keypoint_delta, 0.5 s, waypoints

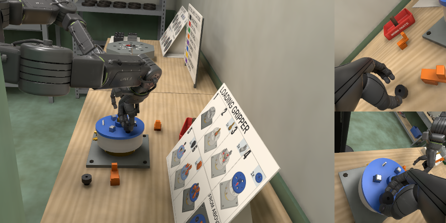R -84 468 872, 9 98 -15, -52 17 84, 24, tips 14 22 104, 20 58 105, 5 58 105, -8 34 54, -18 33 49. L -137 536 1150, 0 100 0, -100 0 -7, 34, tips 12 -16 104, 19 -62 105, 5 -63 105, -8 -34 55, -18 -33 50. Base. Camera 1447, 3 43 90, 100 -7 0

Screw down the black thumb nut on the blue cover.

R522500501421503511493497484t500514496i499493498m500494498r500500496l501501496 L499499499497501500506501501t500500500i500500500m500500500r500500500l501500499 B500500500
